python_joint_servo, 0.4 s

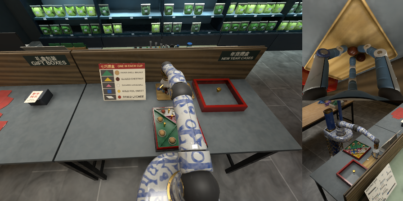R joints 1 73 6 38 -13 65 -9, 732 -15 29, 9 -11 -99, 97 25 6, 31, tips 0 -24 147, 20 11 146, -21 12 146. Torso joints 580. Base. Camera 18 147 751, 65 -3 -76, -5 -100 0
arm.servo_j([0.017, 1.268, 0.106, 0.660, -0.230, 1.131, -0.151])
arm.gripper.move(0.031)
arm.move_thumb(0.000, -0.024, 0.147)
arm.move_index(0.020, 0.011, 0.146)
arm.move_middle(-0.021, 0.012, 0.146)
torso.move(0.580)
base.move(0.000, 0.000, 0.000)

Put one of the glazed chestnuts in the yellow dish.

arm.servo_j([0.017, 1.271, 0.106, 0.667, -0.231, 1.119, -0.150])
arm.gripper.move(0.034)
arm.move_thumb(0.000, -0.025, 0.147)
arm.move_index(0.022, 0.012, 0.147)
arm.move_middle(-0.022, 0.013, 0.147)
